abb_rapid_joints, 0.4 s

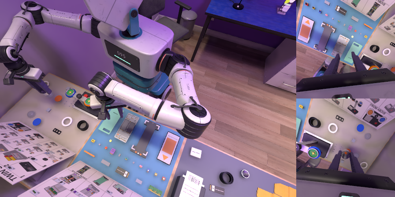R joints 114 55 -106 99 -77 92 14, 466 -300 157, 1 0 -100, 47 -88 1, 34. L joints 113 36 -92 117 -69 91 -54, 359 112 185, 0 -1 -100, 71 -71 1, 49. Torso joints 303. Base. Camera 495 387 826, -41 -27 -87, -58 81 2
T_ROB_R: MoveAbsJ [113.9,55.4,-105.7,99.0,-76.6,91.8,14.1], vmax, fine, tool0;
T_ROB_R: g_MoveTo 34.2;
T_ROB_L: MoveAbsJ [113.0,36.0,-92.5,116.9,-68.5,91.0,-54.3], vmax, fine, tool0;
T_ROB_L: g_MoveTo 49.0;
Set_torso [302.7];
Set_base [0.0,0.0,0.0];

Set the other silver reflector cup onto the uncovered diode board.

T_ROB_R: MoveAbsJ [119.1,50.4,-102.3,108.9,-69.4,93.9,29.3], vmax, fine, tool0;
T_ROB_R: g_MoveTo 31.2;
T_ROB_L: MoveAbsJ [113.9,55.3,-93.9,124.3,-69.5,95.3,-54.4], vmax, fine, tool0;
